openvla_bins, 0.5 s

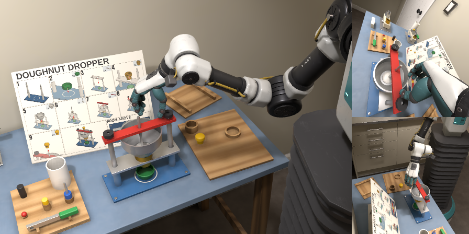R -72 -16 1266, 5 78 63, -98 -7 18, 43, tips 24 19 124, 21 76 125, 3 77 125, -13 76 121, -28 79 109. Base. Camera 1000, -5 -77 -63

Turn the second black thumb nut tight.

149 136 117 128 128 128 127 123 125 127 128 128 128 128 128 128 128 128 128 128 128 128 128 128 128
